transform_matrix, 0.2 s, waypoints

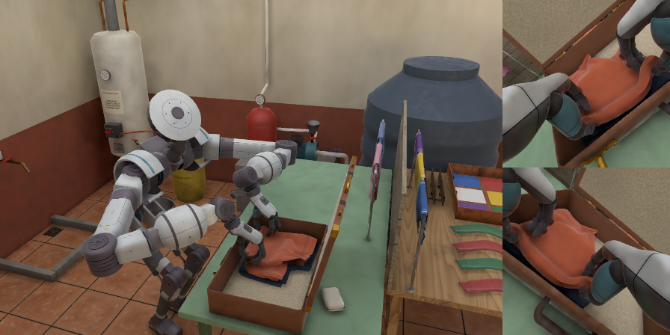R 665 -211 67, -9 -2 -100, 94 32 -9, 19, tips 22 41 152, 30 81 153, 6 80 153. L 635 -26 70, -7 0 -100, -100 -1 7, 29, tips 22 -33 153, 30 -82 155, 6 -83 155. Base. Camera 1340 -1357 1114, -45 78 -44, 87 49 -2
right matrix: -0.319 0.944 -0.087 0.665 0.948 0.318 -0.022 -0.211 0.007 -0.089 -0.996 0.067; gripper: 0.019; thumb: 0.022 0.041 0.152; index: 0.030 0.081 0.153; middle: 0.006 0.080 0.153
left matrix: 0.014 -0.997 -0.073 0.635 -1.000 -0.014 -0.002 -0.026 0.001 0.073 -0.997 0.070; gripper: 0.029; thumb: 0.022 -0.033 0.153; index: 0.030 -0.082 0.155; middle: 0.006 -0.083 0.155
base: 0.000 0.000 0.000

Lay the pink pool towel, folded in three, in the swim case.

right matrix: -0.320 0.943 -0.088 0.665 0.947 0.319 -0.023 -0.212 0.006 -0.090 -0.996 0.117; gripper: 0.027; thumb: 0.021 0.034 0.154; index: 0.030 0.082 0.154; middle: 0.006 0.082 0.154
left matrix: 0.014 -0.997 -0.081 0.634 -1.000 -0.013 -0.002 -0.025 0.001 0.081 -0.997 0.119; thumb: 0.021 -0.033 0.153; index: 0.030 -0.083 0.154; middle: 0.006 -0.083 0.154
